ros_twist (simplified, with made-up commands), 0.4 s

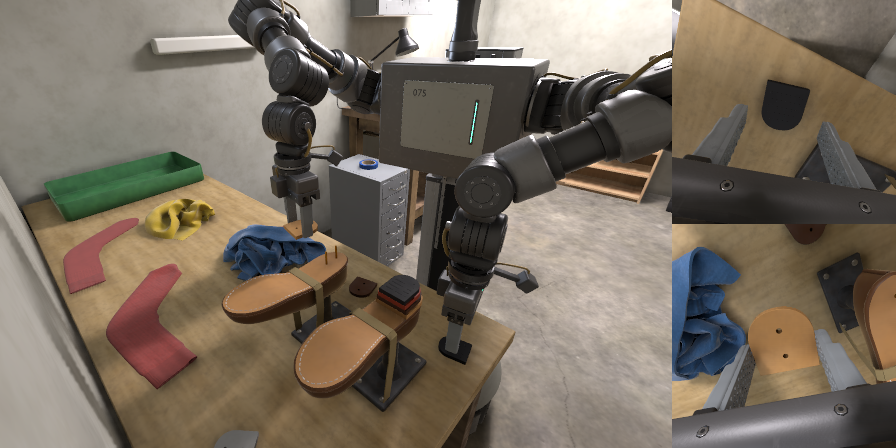R 522 -129 186, 0 0 -100, 34 94 0, 58. L 481 211 53, 0 0 -100, 100 9 0, 69. Base. Camera 962 318 537, -68 -54 -49, -61 79 -3

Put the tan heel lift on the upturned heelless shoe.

right_twist: {linear: {x: 0.107, y: 0.128, z: 0.089}, angular: {x: -0.02, y: 0.01, z: 0.40}}
right_gripper: {position: 0.047}
left_twist: {linear: {x: 0.000, y: 0.000, z: 0.000}, angular: {x: 0.00, y: 0.00, z: 0.00}}
left_gripper: {position: 0.069}
cmd_vel: {linear: {x: 0.000, y: 0.000}, angular: {z: 0.000}}
